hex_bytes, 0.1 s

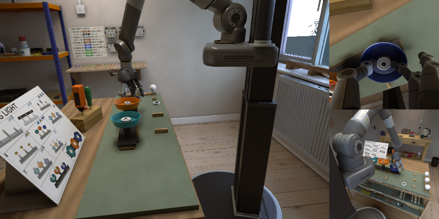R -206 363 1138, 0 100 0, 38 0 93, 35, tips 0 -31 175, 30 99 175, 0 27 178, -30 104 172. Base. Camera 476, -1 35 94, 100 3 0

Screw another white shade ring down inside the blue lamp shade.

800800800801801ACADD08008008008007E98088008008008007F0807800800800
